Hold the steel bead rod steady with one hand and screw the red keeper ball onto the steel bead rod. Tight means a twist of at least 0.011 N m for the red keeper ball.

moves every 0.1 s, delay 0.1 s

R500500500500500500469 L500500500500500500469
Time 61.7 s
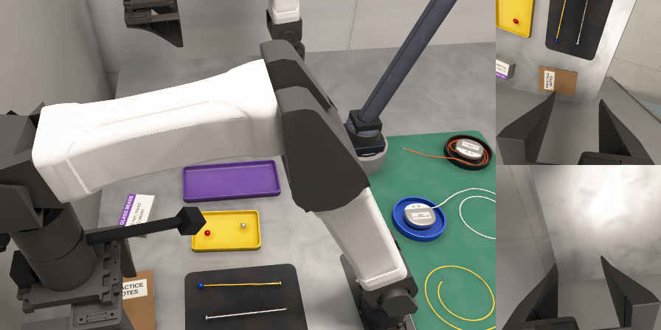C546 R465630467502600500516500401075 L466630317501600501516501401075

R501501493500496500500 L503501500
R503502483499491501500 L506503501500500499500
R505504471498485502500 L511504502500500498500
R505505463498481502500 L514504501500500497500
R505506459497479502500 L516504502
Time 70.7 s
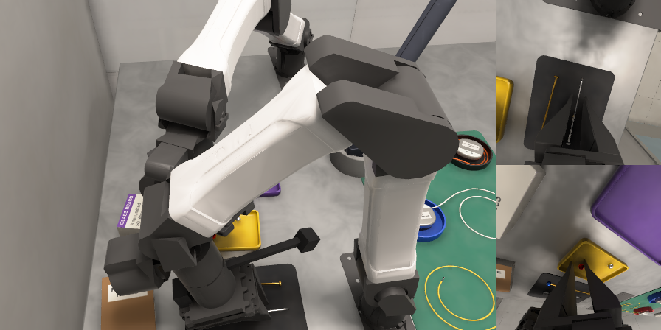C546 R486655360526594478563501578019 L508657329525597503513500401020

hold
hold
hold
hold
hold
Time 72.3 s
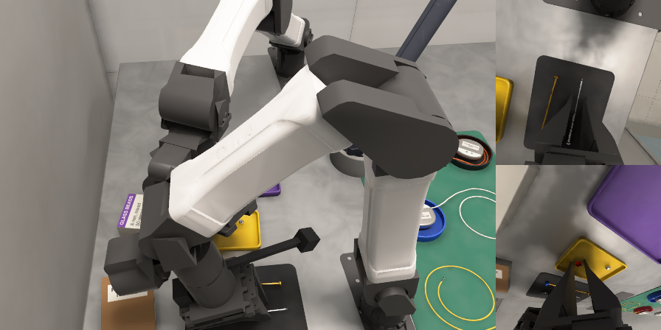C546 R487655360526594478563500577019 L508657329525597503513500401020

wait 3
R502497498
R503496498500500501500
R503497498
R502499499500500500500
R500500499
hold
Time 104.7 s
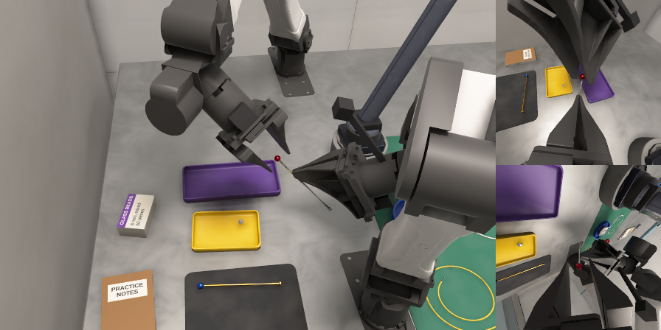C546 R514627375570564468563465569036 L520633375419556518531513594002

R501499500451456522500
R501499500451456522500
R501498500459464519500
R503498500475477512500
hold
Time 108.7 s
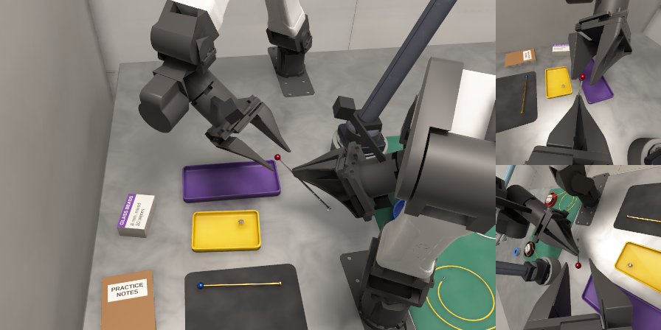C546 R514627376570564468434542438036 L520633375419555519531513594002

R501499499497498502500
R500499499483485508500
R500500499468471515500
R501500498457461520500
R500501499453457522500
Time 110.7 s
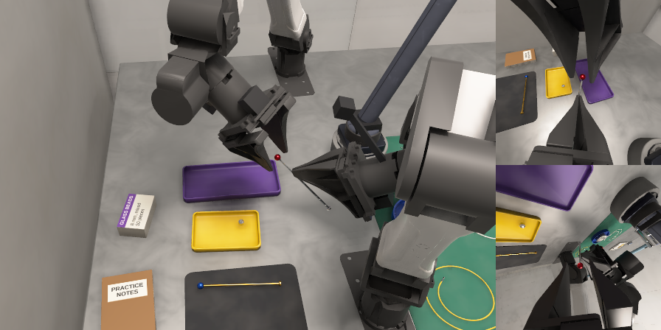C546 R514627375570564468556480581036 L520633375419555519531513594002

R501500500454458521500
R503499500467470515500
R503498500483484508500
hold
hold
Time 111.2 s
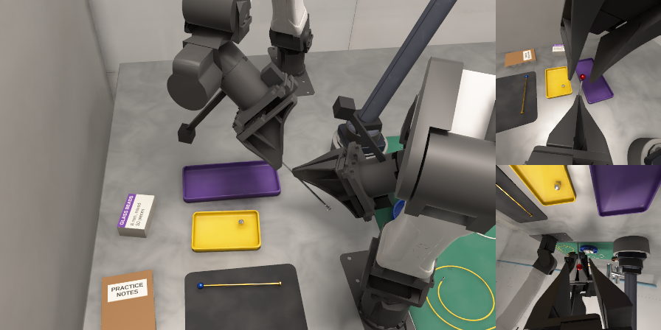C546 R514627375570564468512533594036 L520633375419555519531513594002

R501497502499500500473
R501497503
hold
R501498501502502499500
R501498500516514493497
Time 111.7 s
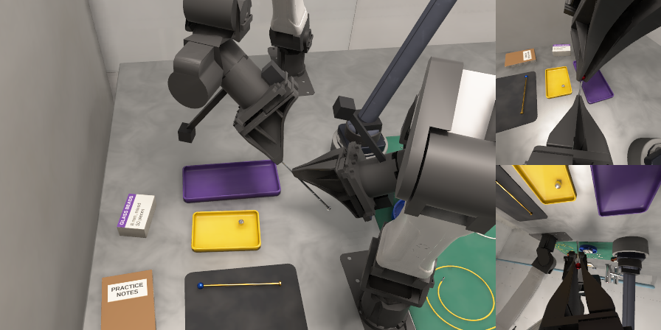C546 R514627376570564468512533594009 L520633375419555519531513594002

R500498500531529486500
R499499500543539481500
R499499500547544479500
R501499500548544478500
R501499500549545477500
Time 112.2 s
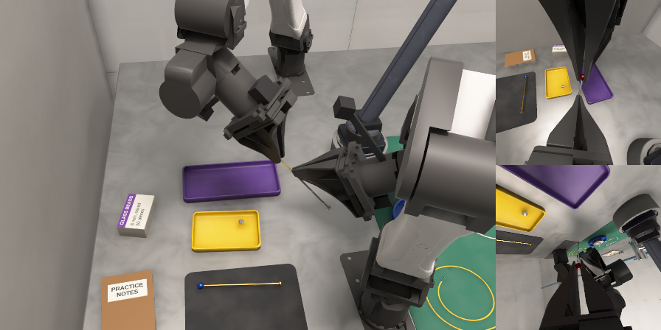C546 R514627376570564468556480581009 L520633375419555519531513594002

R501499500549545477500
R501499500549545477500
R501499499548544477500
R501500499549544477500
R501500499548544477500
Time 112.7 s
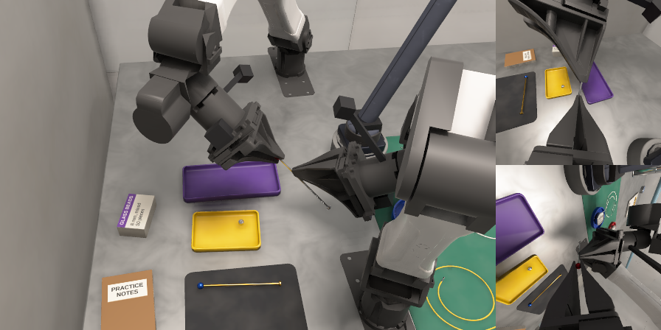C546 R514627376570564468567426497009 L520633375419555519531513594002

R501499499549545477500
R501500499550545477500
R501501500549544477500
R501501500549544477500
R501500500548544478500
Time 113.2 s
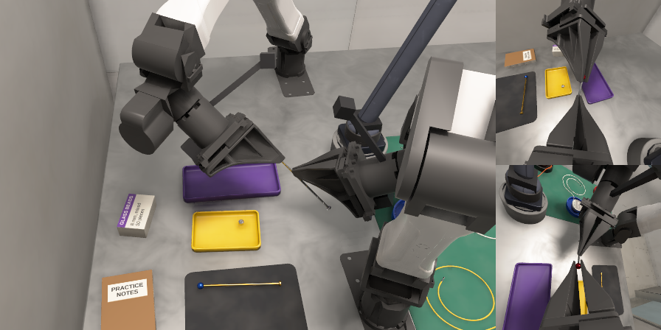C546 R514627376570564468511446417009 L520633375419555519531513594002

R501501501549544478500
R501501501549544478500
R501501501549544478500
R501501501546542479500
R500501502533530485500
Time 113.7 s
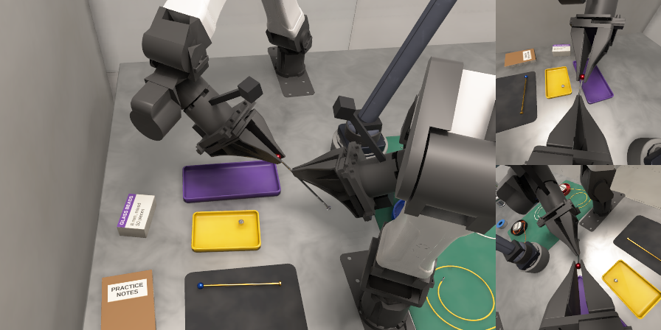C546 R514627376570564468445519419009 L520633375419555519531513594002

R500501502517515493500
hold
hold
R500500502501501500527
hold
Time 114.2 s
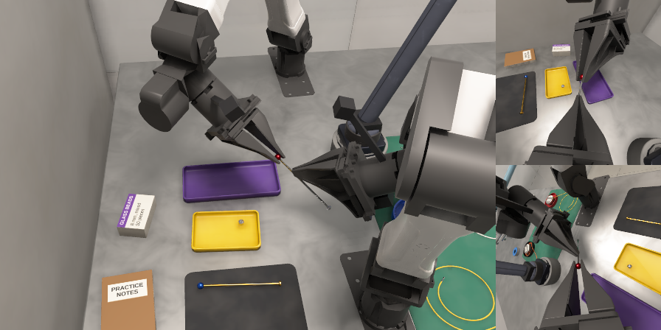C546 R514627376570563467434541437010 L520633375419555519531513594002

hold
hold
R500500501498497502500
R500499500484485508500
R501499499469471515500
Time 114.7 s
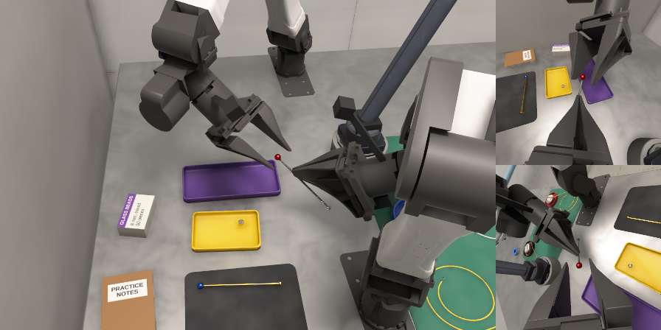C546 R514627376570564468435539435036 L520633375419555519531513594002

R501500499457461520500
R500501500453457522500
R498501501453457522500
R498501500452456522500
R500501500452455523500
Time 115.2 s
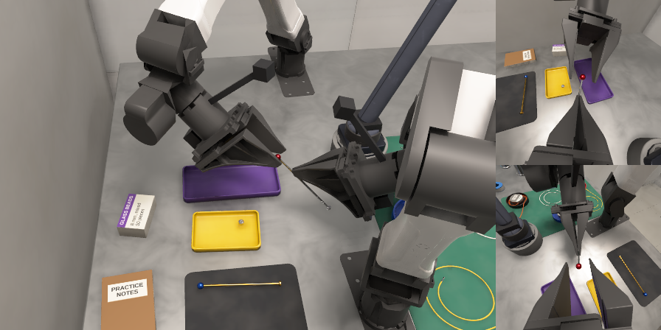C546 R514626376570564467489464407036 L520633375419555519531513594002

R501502500452455523500
R501502500452456522500
R500502500452456522500
R500501500452455522500
R500501499452455522500
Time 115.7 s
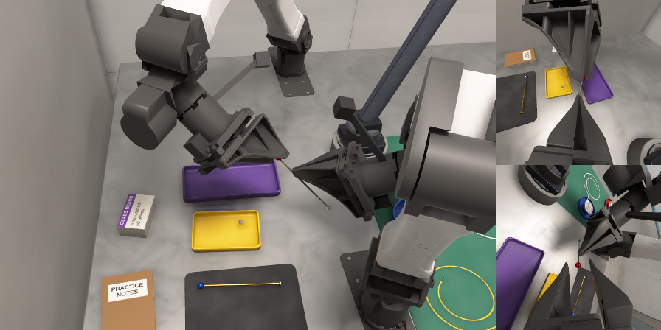C546 R514626377569564467556423469036 L520633375419555519531513594002

R500502499452455522500
R500502499452455522500
R500498500452456522500
R501496500451456522500
R501496500451456522500
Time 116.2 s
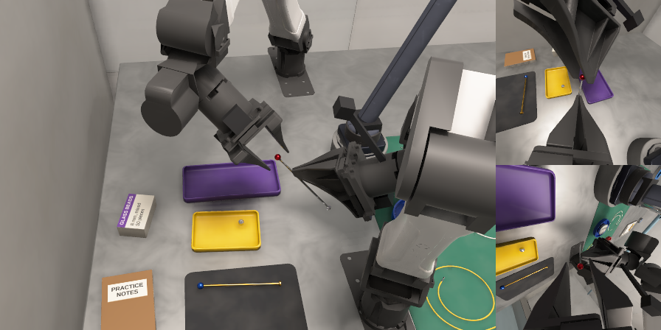C546 R514627376570564468567458561036 L520633375419555519531513594002

R501498500451455522500
R501499500451455522500
R501499500453458521500
R503499500467470515500
hold
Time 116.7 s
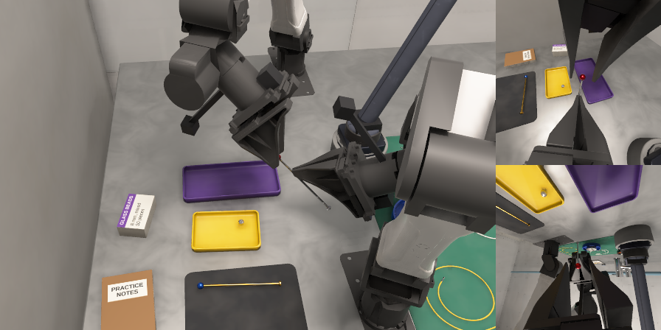C546 R514627376570564468521525595036 L520633375419555519531513594002

hold
R500498500
R500498500499500501473
hold
hold
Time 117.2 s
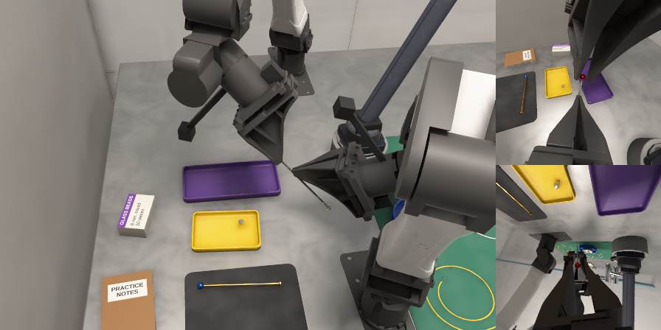C546 R514627376570564468512534593009 L520633375419555519531513594002

R500499500499500500497 L500501499
hold
hold
R501498501502502499500
R500498500515514493500
R501498500531528486500
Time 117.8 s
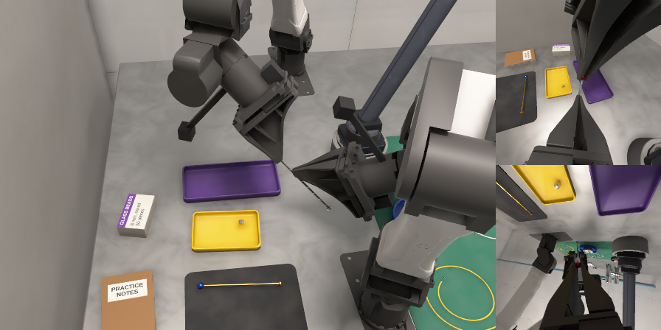C546 R514627376570564468514532594009 L520633375419555519531513594002

R499499500543539480500
R499499500547543478500
R501500499548544478500
R502500499549545478500
R501500499549545478500
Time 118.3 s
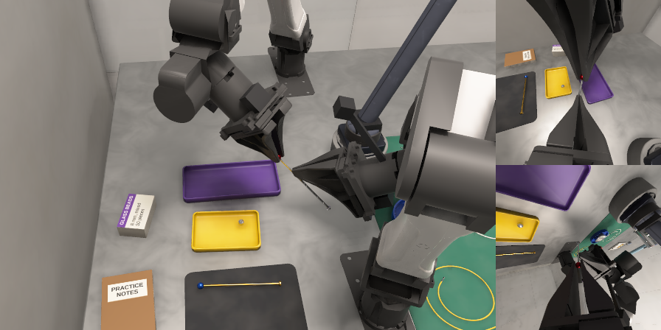C546 R514627376570564468564465568009 L520633375419555519531513594002

R501499499548544477500
R501499499549544477500
R501500499549544477500
R501500499548544477500
R501500499548544477500
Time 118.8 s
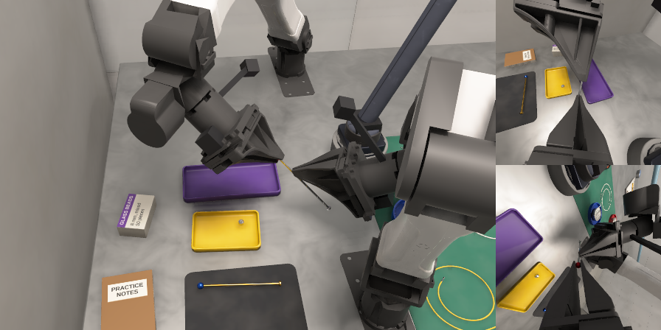C546 R514627376570564468560423478009 L520633375419555519531513594002

R502501499549545477500
R502501499549544477500
R502501500549544477500
R502501500548544477500
R502501500548544478500
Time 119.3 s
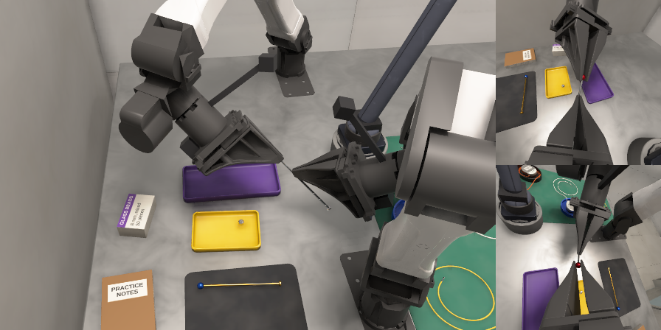C546 R514627376570564468489465407009 L520633375419556519531513594002

R502501500549544478500
R502501500548543478500
R502500500546541479500
R501500501533529485500
R501500501517516492500
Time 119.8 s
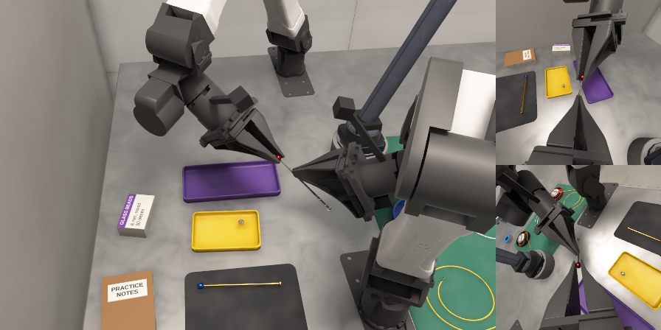C546 R514627376570564468436537433009 L520633375419556519531513594002

hold
hold
R501500501501500501527
hold
hold
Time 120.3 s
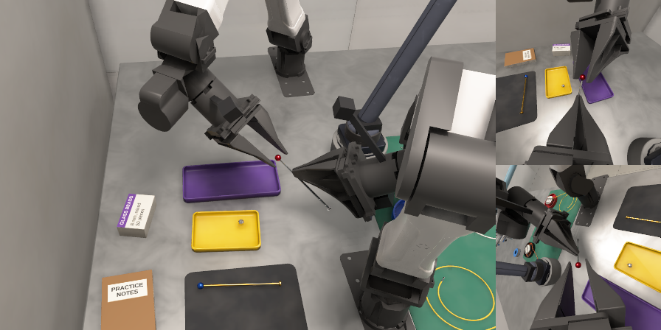C546 R514627376570563468434542438034 L520633375419556519531513594002

hold
R502499500497497502500
R502499500484485508500
R501499500468471515500
R501500500457460520500
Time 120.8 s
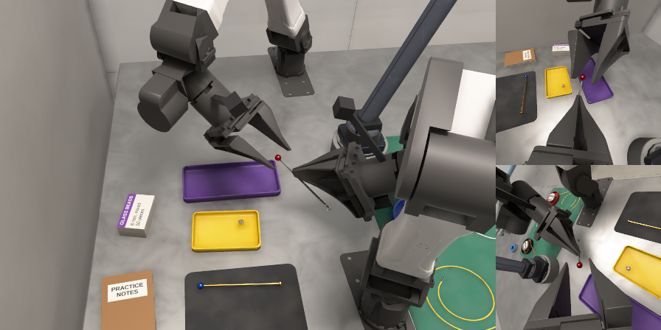C546 R514626376570563467441526423036 L520633375419556519531513594002

R501501500453456523500
R499502501452456523500
R499502501452456523500
R500502500452455522500
R500502500452455523500
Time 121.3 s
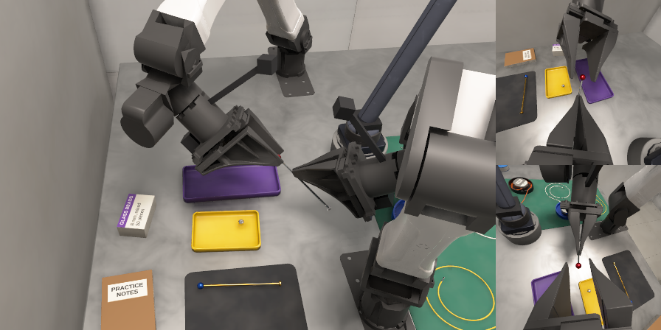C546 R514626376570564467497457410036 L520633375419556519531513594002

R500502499452455523500
R500501499452456522500
R500502499452455522500
R500502499452456522500
R501502499453456522500
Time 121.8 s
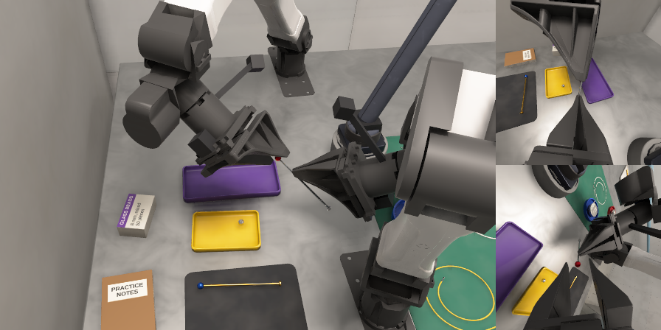C546 R514627376570564468564424488036 L520633375419556519531513594002

R500499499452455522500
R500497500451455522500
R500497500451456522500
R501498501451456522500
R501498501451455522500
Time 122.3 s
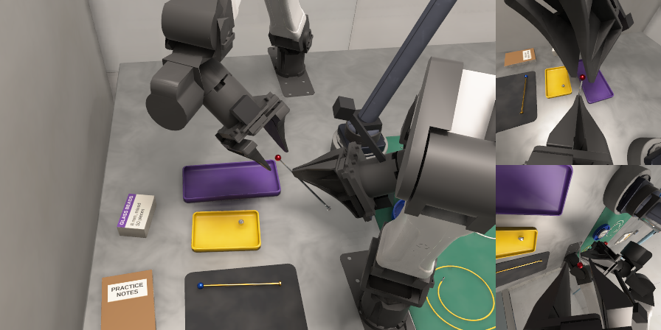C546 R514627376570564468564464568036 L520633375419556519531513594002

R501499500450455523500
R501499500453458521500
R502498500467470515500
hold
R501498499
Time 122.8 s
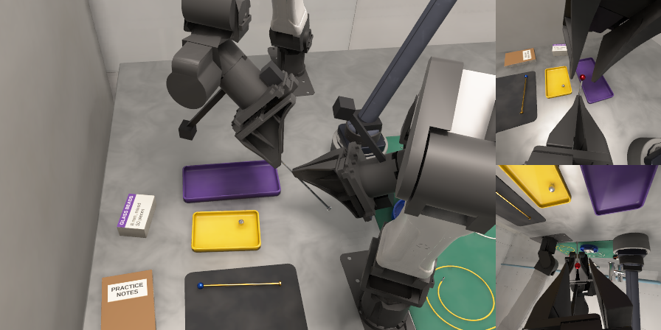C546 R514627376570564468513532594036 L520633375419556519531513594002

hold
R500498500498499501473
hold
hold
hold
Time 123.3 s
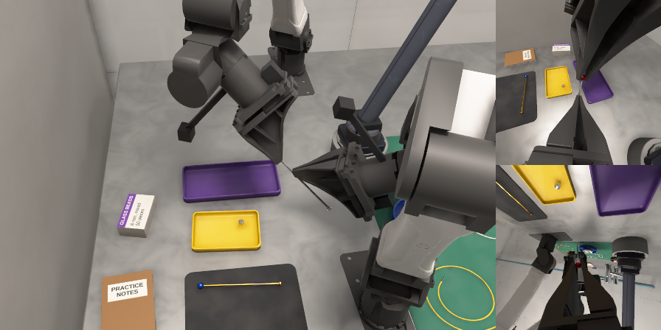C546 R514627376570564468512534593009 L520633375419556519531513594002

R501499500499500500497
hold
R501499500502502499500
R501499500516514493500
R500498500532529485500
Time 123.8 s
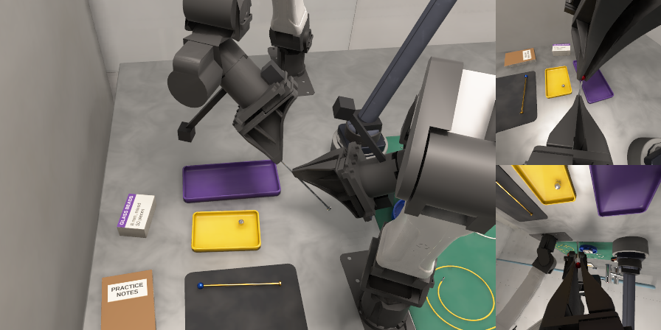C546 R514627376570564468517529594009 L520633375419556519531513594002

R500498500543539480500
R500498499547543479500
R502498499548543479500
R502499499548544478500
R502499498547544478500
